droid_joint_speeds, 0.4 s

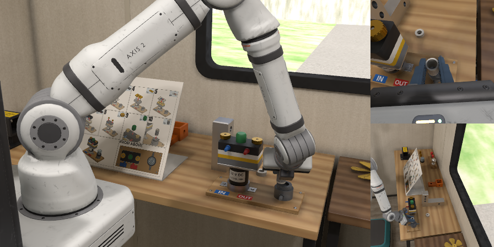R joints 55 45 113 88 48 29, 505 -344 93, 74 24 -63, 30 -95 0, 23. Torso joints 597. Base. Camera -508 -542 566, 85 40 -33, 43 -90 1

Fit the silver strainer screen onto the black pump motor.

[-0.01, 0.04, -0.08, -0.01, -0.01, 0.05, 0.82, 0.000, 0.000, 0.000, 0.000]
